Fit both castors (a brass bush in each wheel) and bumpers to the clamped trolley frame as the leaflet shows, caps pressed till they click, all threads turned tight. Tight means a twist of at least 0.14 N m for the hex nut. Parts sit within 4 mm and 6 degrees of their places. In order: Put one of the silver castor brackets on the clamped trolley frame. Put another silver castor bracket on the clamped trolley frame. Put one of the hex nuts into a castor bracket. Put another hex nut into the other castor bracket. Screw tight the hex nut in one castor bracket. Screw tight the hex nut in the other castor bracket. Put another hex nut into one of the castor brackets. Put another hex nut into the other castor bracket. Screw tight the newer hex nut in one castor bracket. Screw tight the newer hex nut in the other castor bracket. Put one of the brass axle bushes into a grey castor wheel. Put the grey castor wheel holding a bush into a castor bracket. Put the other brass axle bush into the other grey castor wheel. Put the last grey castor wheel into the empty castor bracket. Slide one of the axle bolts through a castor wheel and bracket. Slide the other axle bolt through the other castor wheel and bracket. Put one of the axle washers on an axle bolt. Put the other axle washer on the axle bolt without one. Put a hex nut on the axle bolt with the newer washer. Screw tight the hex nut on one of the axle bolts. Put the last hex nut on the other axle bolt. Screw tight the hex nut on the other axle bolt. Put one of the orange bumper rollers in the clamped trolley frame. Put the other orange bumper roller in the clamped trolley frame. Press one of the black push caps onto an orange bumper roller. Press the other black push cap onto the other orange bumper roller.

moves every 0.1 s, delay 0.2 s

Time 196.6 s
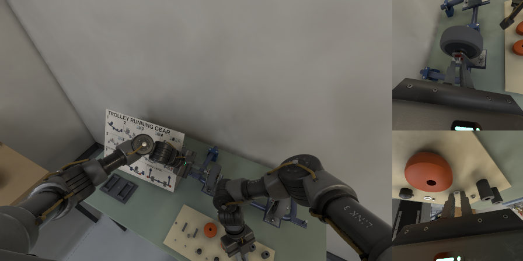C547 R544704274525582448590500544014e569605305 L510673351577564503461550423012e413622307

Le505505497
L502499499
Le504505497
L502498499
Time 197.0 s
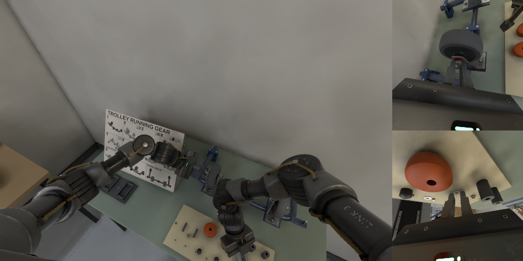C547 R544704274525582448590500544014e569605305 L511673351577564503461550423012e415624306

Le505505496
L502497499
L502497498
L503498498
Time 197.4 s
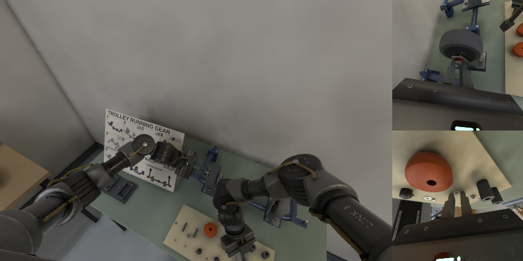C547 R544704274525582448590500544014e569605305 L511672350576564503461550423012e416625304

L504498498500501499500
hold
hold
L500498499
